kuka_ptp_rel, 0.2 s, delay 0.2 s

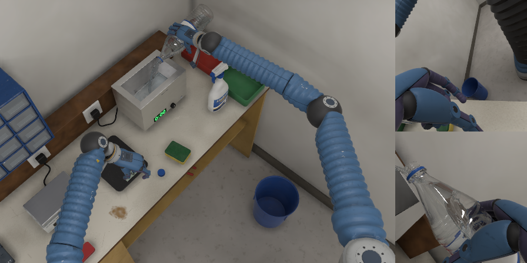R joints 81 51 -75 59 57 -32 10, 1031 -639 1025, 42 -23 -88, 91 12 41, 85, tips 15 -5 145, 22 100 141, 6 91 143, -10 97 138. L joints 89 14 -90 69 -55 85 93, 760 -89 976, 0 0 -100, 76 65 0, 33, tips 15 -7 144, 15 -75 143, 6 -35 79, -9 -32 70. Torso joints 387. Camera 218 196 2272, 33 -38 -86, -75 -66 1

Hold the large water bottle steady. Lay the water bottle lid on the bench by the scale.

R: PTP_REL {A1 0.09, A2 0.00, A3 -0.10, A4 0.32, A5 -1.11, A6 -0.24, A7 0.44}
R: GRIP(70.1)
L: GRIP(32.1)
